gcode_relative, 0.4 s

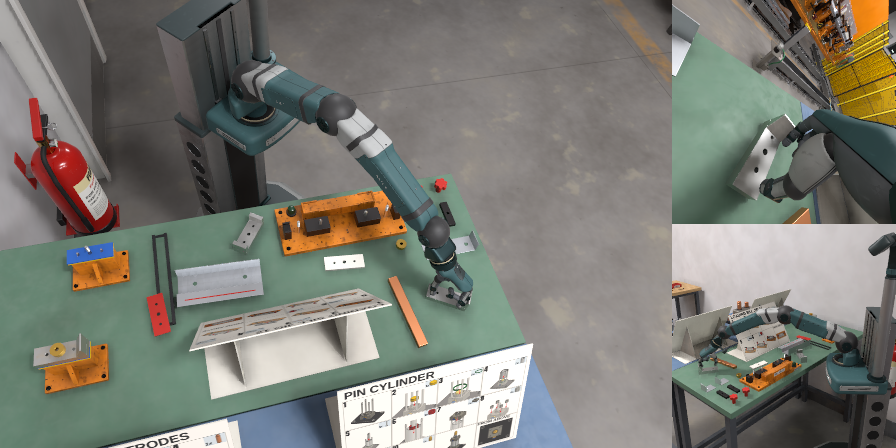R 814 -118 39, 1 -26 -96, 98 20 -5, 39, tips 16 10 124, 15 85 125, 6 44 74. Base. Camera 805 -751 1259, -25 45 -86, 81 59 7

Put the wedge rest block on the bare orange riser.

G91 G1 X-6.5 Y39.0 Z-0.4 A-0.1 B-0.1 C3.0 S39.3
